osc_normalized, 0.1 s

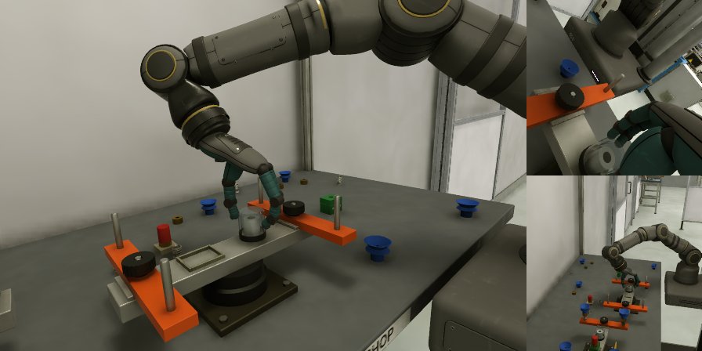R 370 279 101, 0 0 -100, -94 -33 0, 43, tips 12 11 104, 18 68 105, 4 67 105. Base. Camera 58 506 247, 76 -61 -23, -63 -77 -6

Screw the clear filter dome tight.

[-0.001, -0.003, -0.002, 0.000, 0.000, 0.000, -0.03, 0.003, 0.015, 0.000, 0.000, -0.015, 0.002, 0.000, -0.019, 0.002, 0.000, 0.000, 0.000]
